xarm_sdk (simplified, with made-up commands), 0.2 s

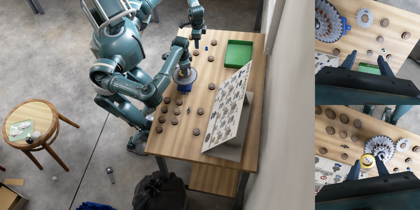R 389 -50 187, 0 0 -100, -54 84 0, 43. L 418 173 175, 1 0 -100, -3 100 0, 62. Base. Camera 691 -1012 1462, -25 48 -84, 95 27 -13
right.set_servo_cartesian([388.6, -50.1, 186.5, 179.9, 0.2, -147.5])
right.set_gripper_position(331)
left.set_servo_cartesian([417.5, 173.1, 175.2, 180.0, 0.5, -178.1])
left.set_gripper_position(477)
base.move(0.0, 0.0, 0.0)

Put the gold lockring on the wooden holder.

right.set_servo_cartesian([400.9, -103.6, 174.5, 180.1, -0.4, -154.8])
right.set_gripper_position(256)
left.set_servo_cartesian([405.7, 124.7, 184.6, 180.3, 0.5, -178.2])
